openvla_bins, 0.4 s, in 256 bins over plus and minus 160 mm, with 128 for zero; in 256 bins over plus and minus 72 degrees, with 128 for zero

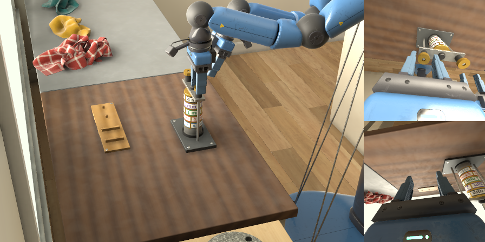R 89 -179 1899, -43 83 36, 34 52 -78, 60. L 49 -104 1643, 0 84 55, -25 -53 81, 42. Base. Camera 1028, 0 -83 -55

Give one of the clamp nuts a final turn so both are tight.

128 128 128 128 128 128 162 132 113 113 128 125 128 113 128 128 128
